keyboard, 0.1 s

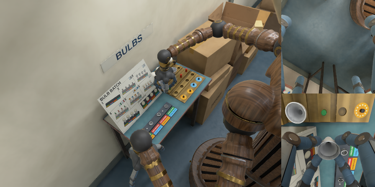R 49 1094 911, 0 100 0, 8 0 -100, 48, tips 0 -34 179, 35 -1 179, 0 34 179, -33 0 179. L -75 957 315, 0 100 0, 67 0 75, 195, tips 0 110 179, 110 0 179, 0 -110 179, -110 0 179. Base. Camera 1219, -9 78 62, 99 11 0

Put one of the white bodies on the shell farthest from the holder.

R> a12 f1 s21 x15
